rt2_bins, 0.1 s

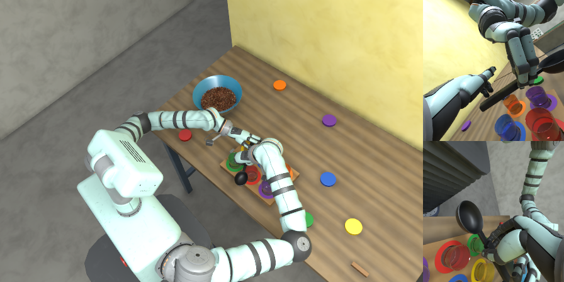R 440 -1 161, 26 15 -95, -57 82 -2, 12, tips 13 26 104, 17 51 105, 3 50 105. L 499 29 145, 10 -52 -85, -54 69 -48, 0, tips 54 -81 67, 20 -67 89, 4 -70 93. Base. Camera 58 -500 1292, 26 49 -83, 76 -63 -13

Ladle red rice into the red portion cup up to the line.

0 128 128 128 128 128 128 255 128 128 128 128 128 128 128 128 128 127 128 122 128 128 128 255 128 128 128 128 130 126 128 131 127 128 128 128
